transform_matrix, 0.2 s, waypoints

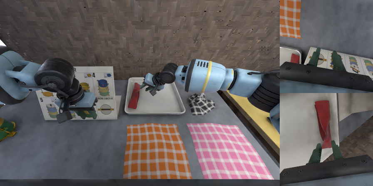R 629 -28 906, 38 49 -78, 0 85 53, 31. L 403 216 954, 0 -1 -100, 0 100 -1, 36. Base. Head 0 46. Camera 197 0 1306, 70 0 -72, 0 -100 0
right matrix: -0.925 0.000 0.380 0.629 0.204 0.845 0.494 -0.028 -0.321 0.535 -0.782 0.906; gripper: 0.031
left matrix: -1.000 -0.001 0.002 0.403 -0.001 1.000 -0.010 0.216 -0.002 -0.010 -1.000 0.954; gripper: 0.036
base: 0.000 0.000 0.000
head: 0.001 0.799

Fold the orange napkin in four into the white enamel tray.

right matrix: -0.943 -0.068 0.327 0.618 0.109 0.863 0.494 -0.035 -0.315 0.501 -0.806 0.911
